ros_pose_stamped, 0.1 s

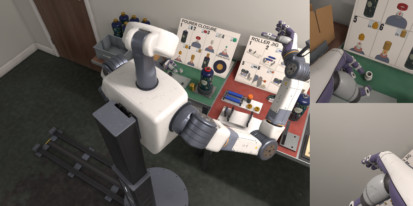R 614 -157 1393, 8 99 13, 100 -7 -5, 96, tips 15 -12 123, 21 106 124, 4 106 125, -13 107 122, -28 104 102. L 583 352 868, 55 -45 -70, -64 -77 0, 17, tips 15 -25 124, 15 -69 125, 6 -44 74, -10 -40 66, -22 -39 60. Base. Camera -311 -470 2012, 40 49 -78, 72 -69 -6
right_pose: {position: {x: 0.6140, y: -0.1569, z: 1.3927}, orientation: {x: -0.498, y: -0.435, z: -0.537, w: 0.524}}
right_gripper: {position: 0.0960}
right_thumb: {thumb_x: 0.0149, thumb_y: -0.0120, thumb_z: 0.1231}
right_index: {index_x: 0.0211, index_y: 0.1056, index_z: 0.1242}
right_middle: {middle_x: 0.0039, middle_y: 0.1063, middle_z: 0.1253}
right_ring: {ring_x: -0.0125, ring_y: 0.1067, ring_z: 0.1216}
right_little: {little_x: -0.0281, little_y: 0.1044, little_z: 0.1022}
left_pose: {position: {x: 0.5835, y: 0.3520, z: 0.8685}, orientation: {x: 0.869, y: -0.312, z: 0.362, w: 0.130}}
left_gripper: {position: 0.0168}
left_thumb: {thumb_x: 0.0155, thumb_y: -0.0247, thumb_z: 0.1241}
left_index: {index_x: 0.0154, index_y: -0.0689, index_z: 0.1252}
left_middle: {middle_x: 0.0064, middle_y: -0.0439, middle_z: 0.0741}
left_ring: {ring_x: -0.0098, ring_y: -0.0403, ring_z: 0.0663}
left_little: {little_x: -0.0217, little_y: -0.0390, little_z: 0.0598}
base: {forward: 0.0000, left: 0.0000, turn_left: 0.000}

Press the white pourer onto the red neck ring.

right_pose: {position: {x: 0.6142, y: -0.1569, z: 1.3925}, orientation: {x: -0.498, y: -0.435, z: -0.537, w: 0.524}}
left_pose: {position: {x: 0.5946, y: 0.3534, z: 0.8615}, orientation: {x: 0.869, y: -0.312, z: 0.362, w: 0.129}}
left_gripper: {position: 0.0165}
left_thumb: {thumb_x: 0.0154, thumb_y: -0.0247, thumb_z: 0.1241}
left_index: {index_x: 0.0152, index_y: -0.0681, index_z: 0.1251}
left_middle: {middle_x: 0.0063, middle_y: -0.0432, middle_z: 0.0739}
left_ring: {ring_x: -0.0106, ring_y: -0.0404, ring_z: 0.0659}
left_little: {little_x: -0.0214, little_y: -0.0396, little_z: 0.0596}
